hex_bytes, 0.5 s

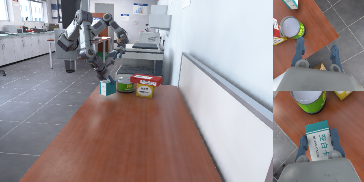R -162 355 1226, 37 78 51, 80 1 -60, 62. L -145 259 1591, -29 77 -58, -63 30 71, 72. Base. Camera 470, 2 32 95, 100 -5 0

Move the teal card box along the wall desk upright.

7E48407D68008008004E3800800800800800800000800800800
